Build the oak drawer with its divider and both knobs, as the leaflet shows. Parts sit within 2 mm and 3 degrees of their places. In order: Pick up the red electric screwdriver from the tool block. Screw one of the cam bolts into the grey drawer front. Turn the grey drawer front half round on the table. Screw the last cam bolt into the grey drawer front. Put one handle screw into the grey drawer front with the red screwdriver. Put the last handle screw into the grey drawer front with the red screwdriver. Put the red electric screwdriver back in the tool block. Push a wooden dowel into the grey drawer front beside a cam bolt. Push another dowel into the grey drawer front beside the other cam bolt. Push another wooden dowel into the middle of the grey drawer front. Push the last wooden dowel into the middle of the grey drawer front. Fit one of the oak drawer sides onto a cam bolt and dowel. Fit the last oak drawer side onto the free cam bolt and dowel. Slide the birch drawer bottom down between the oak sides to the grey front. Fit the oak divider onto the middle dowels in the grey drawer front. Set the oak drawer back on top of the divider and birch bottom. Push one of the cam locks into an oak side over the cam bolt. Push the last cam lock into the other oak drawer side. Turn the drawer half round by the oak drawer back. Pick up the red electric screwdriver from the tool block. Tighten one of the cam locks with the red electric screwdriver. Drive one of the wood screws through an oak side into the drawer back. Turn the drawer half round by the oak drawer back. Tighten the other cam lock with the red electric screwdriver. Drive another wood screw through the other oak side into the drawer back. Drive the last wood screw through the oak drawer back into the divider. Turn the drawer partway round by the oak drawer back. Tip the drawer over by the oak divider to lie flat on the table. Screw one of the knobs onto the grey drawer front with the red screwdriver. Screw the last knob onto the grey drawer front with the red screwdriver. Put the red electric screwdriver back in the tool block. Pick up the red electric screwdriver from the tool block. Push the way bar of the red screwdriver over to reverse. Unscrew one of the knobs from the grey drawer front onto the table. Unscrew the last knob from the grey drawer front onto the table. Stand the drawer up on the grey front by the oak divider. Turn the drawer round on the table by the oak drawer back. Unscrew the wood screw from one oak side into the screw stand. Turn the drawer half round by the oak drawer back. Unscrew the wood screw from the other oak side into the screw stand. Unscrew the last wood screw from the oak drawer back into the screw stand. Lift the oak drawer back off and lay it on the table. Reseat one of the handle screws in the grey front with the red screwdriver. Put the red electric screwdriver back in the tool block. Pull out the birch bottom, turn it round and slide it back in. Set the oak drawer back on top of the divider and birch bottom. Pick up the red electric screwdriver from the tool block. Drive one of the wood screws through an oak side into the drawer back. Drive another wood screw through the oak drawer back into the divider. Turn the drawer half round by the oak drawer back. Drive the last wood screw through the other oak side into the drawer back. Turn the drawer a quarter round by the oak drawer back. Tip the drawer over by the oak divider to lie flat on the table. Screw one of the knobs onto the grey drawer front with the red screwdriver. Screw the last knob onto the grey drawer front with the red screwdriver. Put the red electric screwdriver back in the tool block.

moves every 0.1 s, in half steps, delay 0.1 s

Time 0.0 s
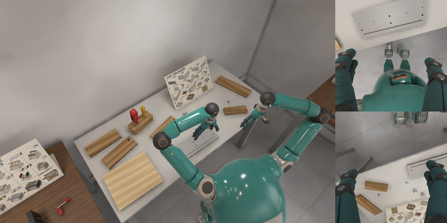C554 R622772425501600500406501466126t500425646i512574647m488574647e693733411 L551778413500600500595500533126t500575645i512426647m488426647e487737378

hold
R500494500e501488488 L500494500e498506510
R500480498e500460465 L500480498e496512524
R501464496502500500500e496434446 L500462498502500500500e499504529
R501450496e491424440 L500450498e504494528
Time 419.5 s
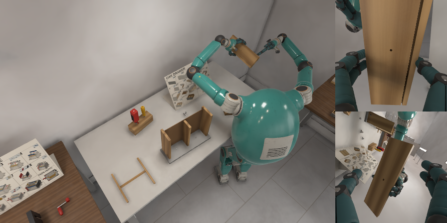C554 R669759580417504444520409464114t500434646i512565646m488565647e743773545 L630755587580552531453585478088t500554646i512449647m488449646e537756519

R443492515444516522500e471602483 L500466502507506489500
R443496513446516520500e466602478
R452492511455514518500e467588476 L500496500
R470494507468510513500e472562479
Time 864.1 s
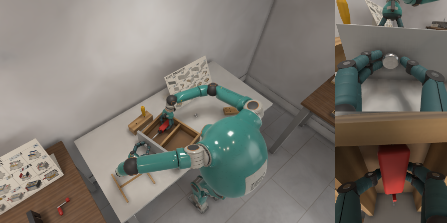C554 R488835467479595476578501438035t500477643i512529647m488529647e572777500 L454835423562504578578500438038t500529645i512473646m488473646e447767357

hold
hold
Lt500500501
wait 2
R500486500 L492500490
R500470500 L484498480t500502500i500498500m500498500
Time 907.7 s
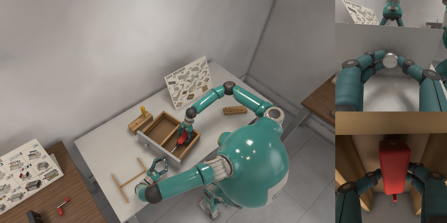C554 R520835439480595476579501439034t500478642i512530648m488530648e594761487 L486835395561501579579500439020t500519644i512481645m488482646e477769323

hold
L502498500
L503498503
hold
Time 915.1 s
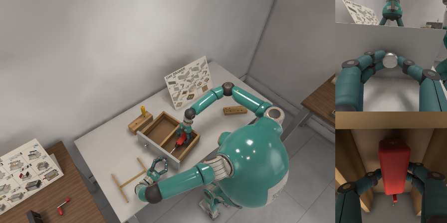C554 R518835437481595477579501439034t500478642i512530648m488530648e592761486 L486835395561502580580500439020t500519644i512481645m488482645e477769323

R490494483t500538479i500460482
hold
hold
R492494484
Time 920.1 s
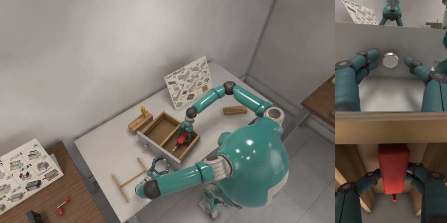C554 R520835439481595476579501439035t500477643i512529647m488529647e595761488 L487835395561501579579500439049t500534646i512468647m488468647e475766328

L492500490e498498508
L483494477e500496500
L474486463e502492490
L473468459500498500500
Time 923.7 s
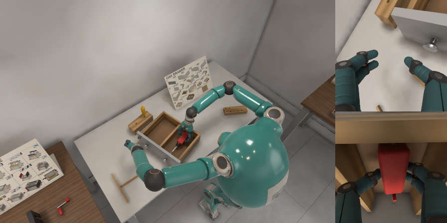C554 R520835439480595476579501439035t500477643i512529647m488529647e595761488 L435818417473575560587546481049t500534646i512468647m488468647e480732326

L592484458452530476500e503504488
L594478456457534473500e501502494
L588474457463534475500e501494502
L569480467472526479500
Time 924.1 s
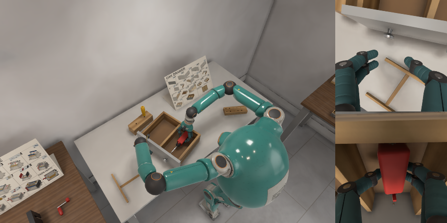C554 R520834440480595476579501439035t500477643i512529647m488529647e595761488 L456816407498595530585518450049t500534646i512467647m488468647e481733323

L546484480483518486500
L523492489490510491500
hold
hold
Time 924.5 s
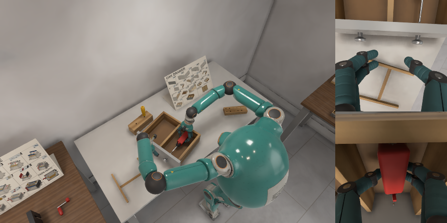C554 R520835439480595476579501439035t500477643i512529647m488529647e595761488 L467813401512598515577500436049t500534646i512467647m488468647e481732324

L500500500
hold
R500490500 L504492501502500500500
R500478500 L505478503504500501500
R500460500 L510456509505498503500
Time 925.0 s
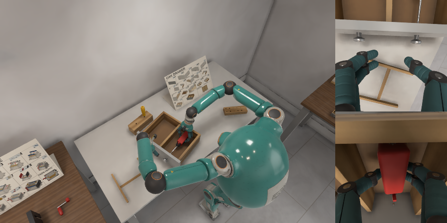C554 R520834440481595476579501439035t500477643i512529647m488529647e595760488 L467812402512598515577500436049t500534646i512467647m488468647e481732324

R501444502 L517434514509498504500
R501428502 L521416517513498505500
R500418500 L523406518513498505500
R500414500 L525402518513498507500
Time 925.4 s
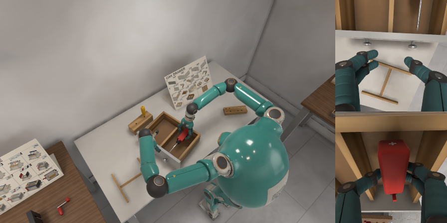C554 R520823440480595476579501439035t500477643i512529647m488529647e596754489 L471799404509597522578507438049t500534646i512467647m488468647e483732319

R500418502 L524402520513498507500
R500434500 L522408520513496505500
R500454500 L521418517513498505500
R500474500 L516436512509498504500
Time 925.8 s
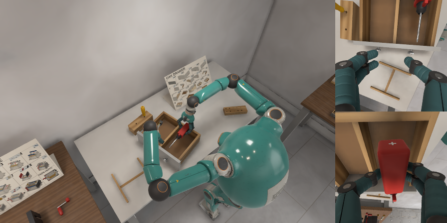C554 R520806440480595476580501439035t500477643i512529647m488529647e597745489 L476778408504595531579517440049t500534646i512467647m488468647e485731316

L508460508506498501500
L505480505
L501494502
L500498500
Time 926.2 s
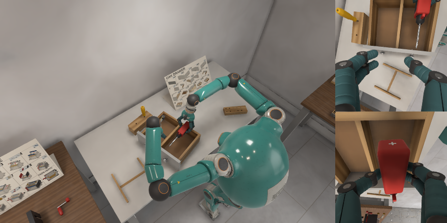C554 R520803440480595476580501439035t500477643i512529647m488529647e597744489 L478768410501593536579521442049t500534646i512467647m488468647e485730316

hold
hold
R500498500 B501501505
B504504516
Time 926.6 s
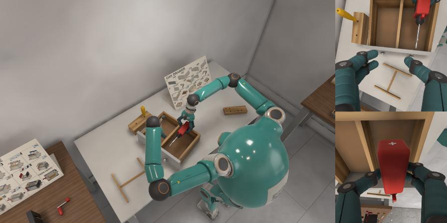C554 R520803439480595476580501439035t500477643i512529647m488529647e597744489 L478768410501593536579521442049t500534646i512467647m488468647e485729316

B507508531
B511512546
B514515557
B515517565
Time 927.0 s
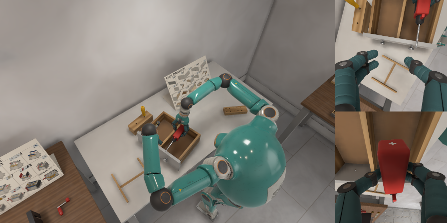C554 R509803430483595474586501448035t500477643i512529647m488529647e584744488 L470768397498593536585521451049t500534646i512467647m488468647e487730307

B516518570
B516519573
B516519572
B516518568
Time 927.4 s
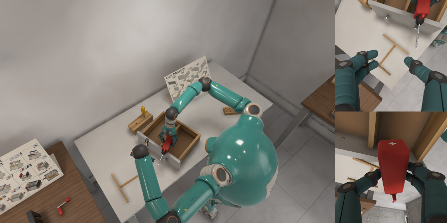C554 R492803412488595471594501465035t500477643i512529647m488529647e552744481 L460768372491593535592521467049t500534646i512467647m488468647e494730284

B514516560
B511513550
B508509537
B505505521
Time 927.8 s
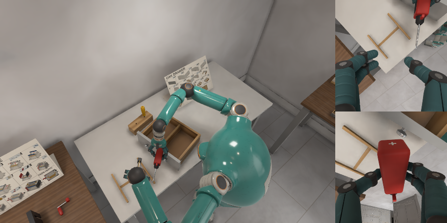C554 R477804388494595470599501484035t500477643i512529647m488529647e524744469 L454768343485593533597521486049t500534646i512467647m488468647e504730265

hold
hold
hold
hold
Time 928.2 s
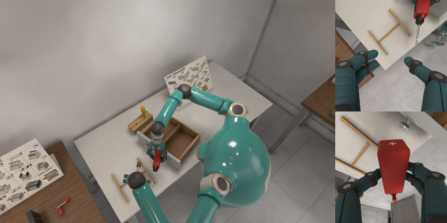C554 R476803386495595470599501486035t500477643i512529647m488529647e519744466 L454768340484593532597521488049t500534646i512467647m488468647e506730261

Rt500540476m500461483
hold
hold
R488490506504498501500
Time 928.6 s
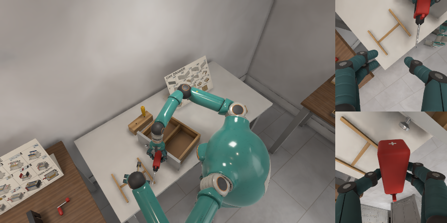C554 R476803386495595469599501486035t500477643i512529647m488529647e519744466 L454768340484593532597521488049t500534646i512467647m488468647e506730261

R471482512512496503500
R444468522521492507500
R425458532529488509500
R411448539535486510500
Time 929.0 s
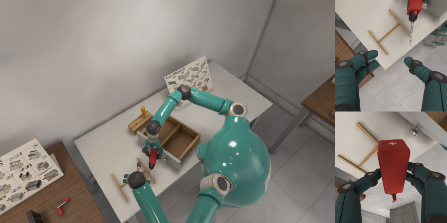C554 R470800389493597477599504489035t500477643i512529647m488529647e518741462 L454768340484593532597521488049t500534646i512467647m488468647e506730261

R408446544537484509500
R409444548538484511500
R410446551540484512500
R417452555540484512500
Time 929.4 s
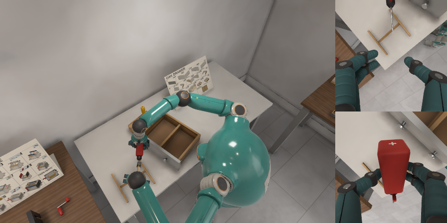C554 R450789399488599502599512503035t500477643i512529647m488529647e515734444 L454768340484593532597521488049t500534646i512467647m488468647e506729261

R424458560540484512500
R430462572544482514500
R439466578548480515500
R453474579546482513500
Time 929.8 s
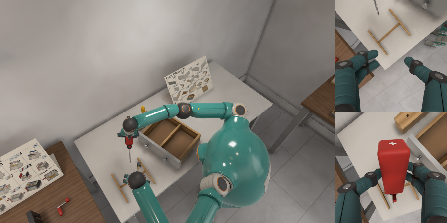C554 R432779414477592532596517522035t500477643i512529647m488529647e515735423 L454768340484593532597521488049t500534646i512467647m488468647e506729261

R466484576542484512500
R476492575538484511500
R486500579538484511500
R497508583538482511500
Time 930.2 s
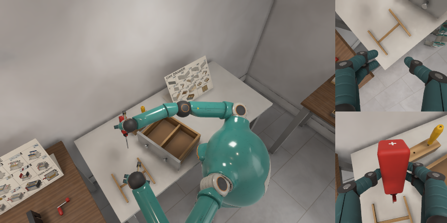C554 R425776432464576555591515539035t500477643i512529647m488529647e515735426 L454768340484593532597521488049t500534646i512467647m488468647e506730261

R508516590540482512500
R518526597544482512500
R528534599544480512500
R533536594543480510500
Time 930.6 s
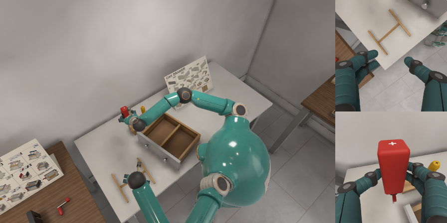C554 R427780452450551570584508554035t500477643i512529647m488529647e517729445 L454768340484593532597521488049t500534646i512467647m488468647e506730261

R533532580537484509500
R525524553525490506500
R515514530516494504500
hold
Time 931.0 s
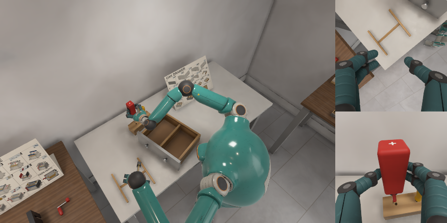C554 R433785468440531574578499563035t500477643i512529647m488529647e520727457 L454768340484593532597521488049t500534646i512467647m488468647e506730261

hold
hold
R500498500
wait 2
R500496500
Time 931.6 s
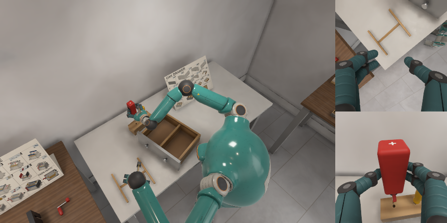C554 R433786468440529574577498563035t500477643i512529647m488529647e521727457 L454768340484593532597521488049t500534646i512467647m488468647e506730261

hold
hold
hold
R502506500
R502512500
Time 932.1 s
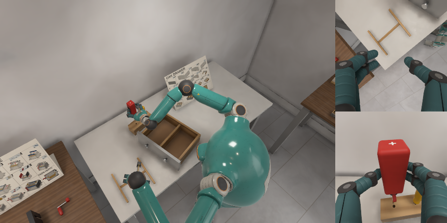C554 R433786469440529574577498563035t500477643i512529647m488529647e521727458 L454768340484593532597521488049t500534646i512467647m488468647e506730261

R504518501
R504520501
R502520500
R502516500
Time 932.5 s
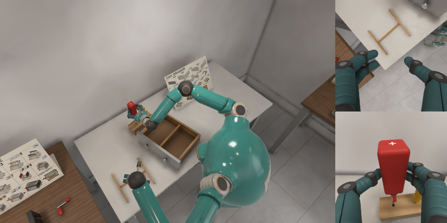C554 R434789469440529574577498563035t500477643i512529647m488529647e520729458 L454768340484593532597521488049t500534646i512467647m488468647e506730261

Re497500493
hold
hold
hold
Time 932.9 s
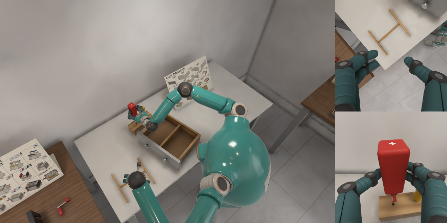C554 R434791469440529574577498563035t500477643i512529647m488529647e519730457 L454768340484593532597521488049t500534646i512467647m488468647e506729261

R500500500
R500502500
R500504498
R500506498
R500506500
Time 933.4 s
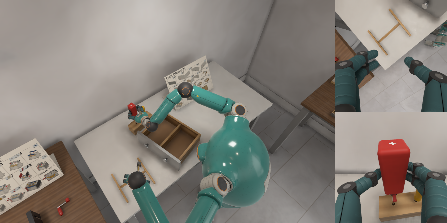C554 R434792469440529574577498563035t500477643i512529647m488529647e519730457 L454768340484593532597521488049t500534646i512467647m488468647e506729261

R500506500
R502504500
R502502499
hold
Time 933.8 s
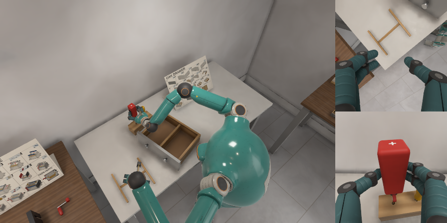C554 R434793469440529574577498563035t500477643i512529647m488529647e519731457 L454768340484593532597521488049t500534646i512467647m488468647e506729261

R500500500
hold
R500500500
R500506498
R500518498
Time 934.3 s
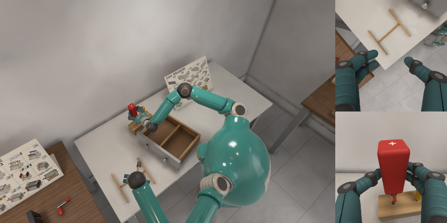C554 R434794469440529574577498563035t500477643i512529647m488529647e519731457 L454768340484593532597521488049t500534646i512467647m488468647e506729261

R500530500
R500538500
R500542500
R502542499
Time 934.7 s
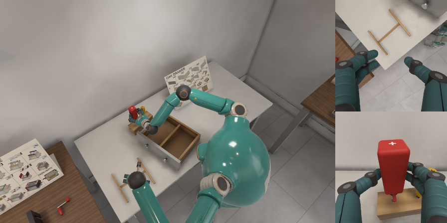C554 R434801469440529574577498563035t500477643i512529647m488529647e517736456 L454768340484593532597521488049t500534646i512467647m488468647e506729261

R502534499
R500522500
R500510500
Rt500540475i500462484
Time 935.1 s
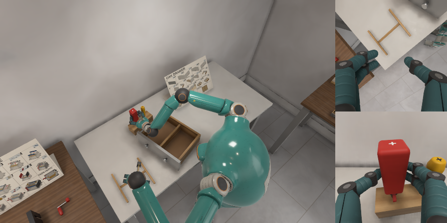C554 R434808469440529574577498563035t500477643i512529647m488529647e516741456 L454768340484593532597521488049t500534646i512467647m488468647e506729261

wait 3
R500500500t500532484i500470490m500469489
Rt500512496i500489498m500489498
Rt500499500i500501500m500501500
Rt500498500i500502500m500502500
Rt500497500i500503500m500503500
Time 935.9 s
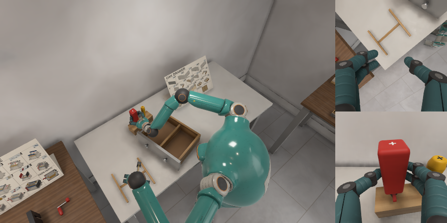C554 R434808469440529574577498563037t500476643i512530648m488530648e516742455 L454768340484593532597521488049t500534646i512467647m488468647e506729261

Rt500497500i500503500m500503500
Rt500490501i500506499m500506499
Rt500491502i500504499m500504499
Rt500493502i500502499m500502499
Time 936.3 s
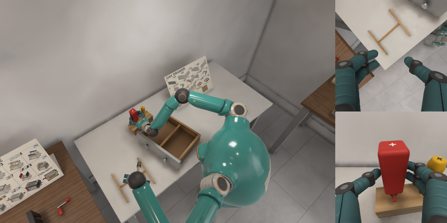C554 R434808469440529574577498563043t500473643i512533648m488533648e516742455 L454768340484593532597521488049t500534646i512467647m488468647e506729261

Rt500496501
hold
hold
R508496492
R517492479
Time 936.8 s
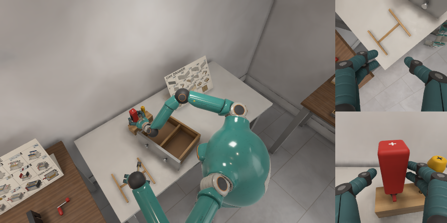C554 R434808469440529574577498563056t500463645i512536647m488536647e516742455 L454768340484593532597521488049t500534646i512467647m488468647e506729261

R529484464
R542476450498500500500
R554466447497500497500e509452488
R563458449493500494500e514442491
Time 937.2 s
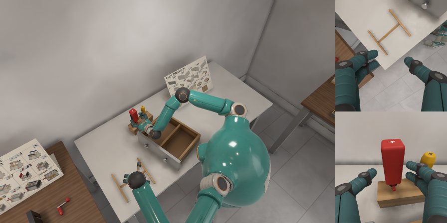C554 R440805462440530574577498564056t500463645i512536647m488536647e516737454 L454768340484593532597521488049t500534646i512467647m488468647e506729261

R571448451490502491500
R578440455486502491500
R582436456484502488500
R582436458485502486500
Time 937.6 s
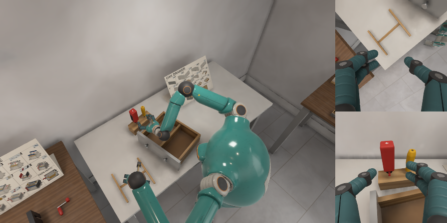C554 R455794450441538571577499564056t500463645i512536647m488536647e521723455 L454768340484593532597521488049t500534646i512467647m488468647e506729261

R584434456485502486500
R584432456484502488500
R584434456482502488500e547440509
R582434456483502486500e549442503
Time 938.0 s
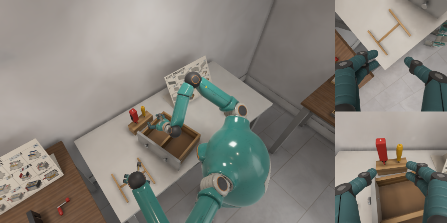C554 R473781441446551566577499564056t500463645i512536647m488536647e530710458 L454768340484593532597521488049t500534646i512467647m488468647e506729261

R582434456485502486500
R583434454485502486500
R582436456483502486500
R578438457482502488500
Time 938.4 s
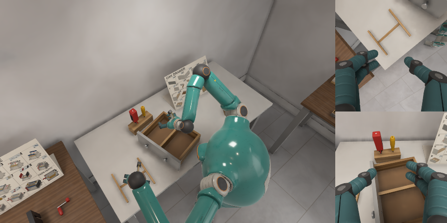C554 R491767431451563560577499564056t500463645i512536647m488536647e540698460 L454768340484593532597521488049t500534646i512467647m488468647e506730261

R575438460484502488500e547462501
R571444461486502489500e544466498
R552458469490502491500e531476497
R531474481494502492500
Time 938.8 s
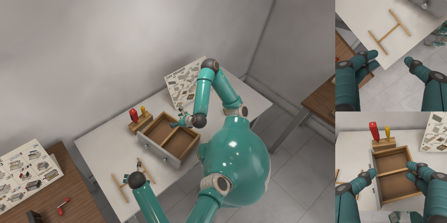C554 R508754422457574552577500563056t500463645i512536647m488536647e550690460 L454768340484593532597521488049t500534646i512467647m488468647e506729261

R514486493
hold
R500500500
hold
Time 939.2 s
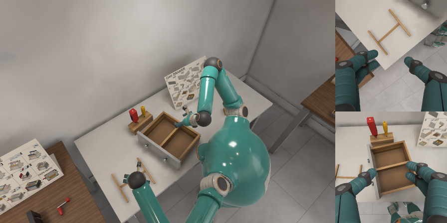C554 R512751419460576551578499563056t500463645i512536647m488536647e553689460 L454768340484593532597521488049t500534646i512467647m488468647e506730261

hold
hold
hold
R499502498
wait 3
